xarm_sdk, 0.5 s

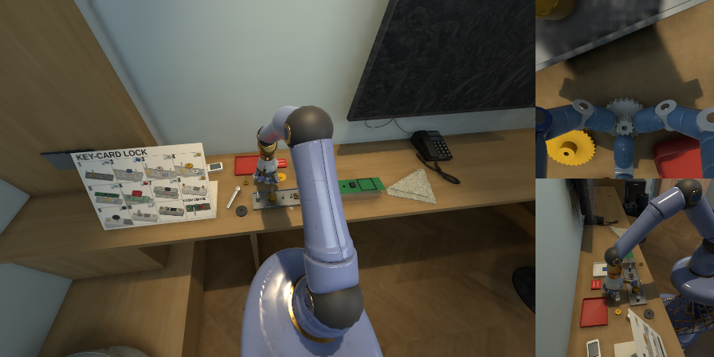R 564 74 9, 0 -1 -100, 78 63 -1, 17, tips 0 -17 132, 14 9 132, -14 8 132. Camera 16 142 701, 62 -8 -78, -12 -99 0
arm.set_servo_cartesian([563.5, 73.9, 8.5, -179.6, 0.1, 128.9])
arm.set_gripper_position(102)
arm.move_thumb(0.0, -17.1, 132.1)
arm.move_index(14.2, 8.5, 131.9)
arm.move_middle(-14.1, 7.6, 132.0)

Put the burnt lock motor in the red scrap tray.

arm.set_servo_cartesian([518.9, 27.7, 64.1, -179.6, 0.5, 138.3])
arm.set_gripper_position(90)
arm.move_thumb(0.0, -15.8, 132.1)
arm.move_index(13.6, 7.6, 131.9)
arm.move_middle(-13.1, 7.7, 132.0)
